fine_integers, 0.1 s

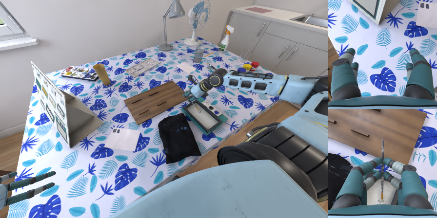R 479 -367 83, 46 26 -85, 50 -87 0, 0, tips 19 -7 130, 19 9 130, -19 9 130, -19 -8 131. L 351 361 122, 46 -21 -86, -42 -91 0, 112, tips 19 66 131, 19 -66 131, -19 -66 131, -19 66 131. Base. Head -26 52. Camera 119 -33 566, 55 -27 -79, -44 -90 0
47915,-36667,8349,-27953,-7459,-8041,0,1862,-683,13041,1857,867,13031,-1857,851,13043,-1857,-846,13051,35089,36070,12182,28608,-6363,7709,11170,1857,6610,13104,1857,-6613,13102,-1857,-6613,13102,-1857,6614,13101,0,0,0,-4538,9090

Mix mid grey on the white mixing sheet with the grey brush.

48424,-36101,8274,-27961,-7453,-8041,0,1862,240,12640,1857,-821,12145,-1857,-968,12125,-1857,1105,11984,35109,36044,12180,28610,-6365,7709,11170,1857,6612,13103,1857,-6616,13100,-1857,-6616,13100,-1857,6616,13100,0,0,-1,-4538,9090
